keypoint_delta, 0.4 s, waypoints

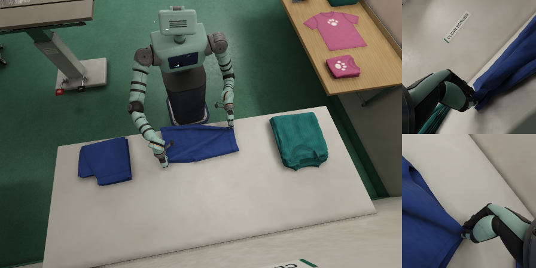R -213 1119 268, -4 97 23, 17 24 -96, 0, tips 11 32 105, 18 40 105, 3 39 106. L 189 1115 497, 11 78 -61, -13 62 77, 1, tips 12 -28 105, 18 -41 105, 3 -41 107. Base. Camera 1147, 0 93 37, 100 0 0

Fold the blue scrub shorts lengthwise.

R500500500497496516502504484t501486500i500519501m500518500 L500500500498512515504488485t500511500i500478501m501482499 B500500500
